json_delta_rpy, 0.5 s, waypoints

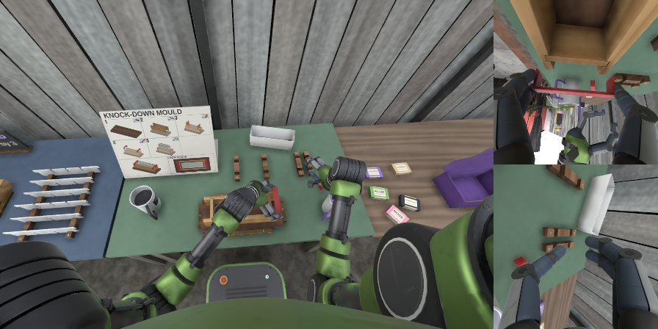R 497 -293 985, 74 20 -64, 59 27 76, 28, tips 0 -23 146, 12 22 146, -12 22 146. L 385 -135 940, 1 -64 -77, 100 1 0, 109, tips 0 62 146, 12 -64 147, -12 -64 147. Base. Camera 100 -5 1704, 51 -3 -86, -7 -100 0

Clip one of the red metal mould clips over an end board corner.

{"right": {"position": {"x": 0.1, "y": 0.0, "z": 0.0}, "rotation": {"roll": 0.4, "pitch": -0.1, "yaw": -0.2}, "grip": 0.23, "thumb": {"thumb_x": 0.0, "thumb_y": 0.1, "thumb_z": 0.0}, "index": {"index_x": 0.0, "index_y": 0.1, "index_z": -0.1}, "middle": {"middle_x": 0.0, "middle_y": 0.1, "middle_z": -0.1}}, "left": {"position": {"x": 0.2, "y": 4.1, "z": -15.2}, "rotation": {"roll": -1.4, "pitch": -0.1, "yaw": 0.0}, "grip": 0.75, "thumb": {"thumb_x": 0.0, "thumb_y": -37.2, "thumb_z": 0.1}, "index": {"index_x": 0.0, "index_y": 33.9, "index_z": 1.0}, "middle": {"middle_x": 0.0, "middle_y": 33.9, "middle_z": 1.0}}, "base": {"forward": 0.0, "left": -0.4, "turn_left": 0.0}}
